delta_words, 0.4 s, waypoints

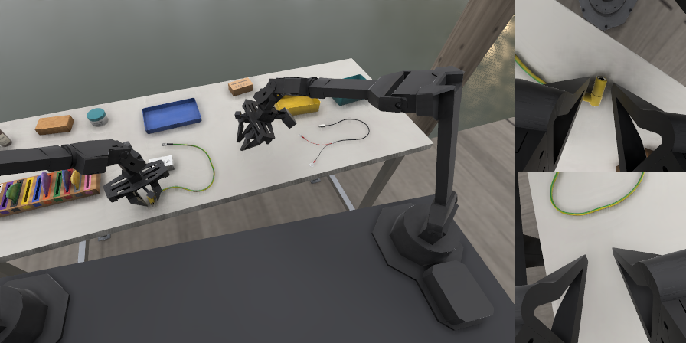R -44 587 550, -47 87 -13, -32 -3 95, 32. L -294 645 395, 3 100 3, -85 4 -53, 28. Camera 1499, 0 80 61, 100 0 0

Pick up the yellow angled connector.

R right 0 L down 1 tipaway 0 close 21
